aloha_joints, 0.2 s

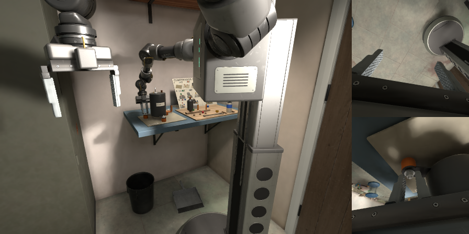R joints 96 30 141 65 67 38 69, 454 -522 55, -17 42 -89, -93 -36 0, 21. L joints 135 44 -126 133 -67 22 -53, 401 299 283, 0 0 -100, -73 -69 0, 110. Torso joints 796. Base. Camera 206 650 356, 2 -96 -28, -100 -1 -3
[2.362, 0.764, -2.192, 2.323, -1.171, 0.377, -0.926, 1.00, 1.680, 0.525, 2.465, 1.142, 1.177, 0.668, 1.201, 0.20, 0.796, 0.000, 0.000, 0.000]

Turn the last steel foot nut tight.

[2.361, 0.765, -2.192, 2.322, -1.171, 0.377, -0.928, 1.00, 1.653, 0.498, 2.448, 1.083, 1.208, 0.716, 1.118, 0.20, 0.796, 0.000, 0.000, 0.000]
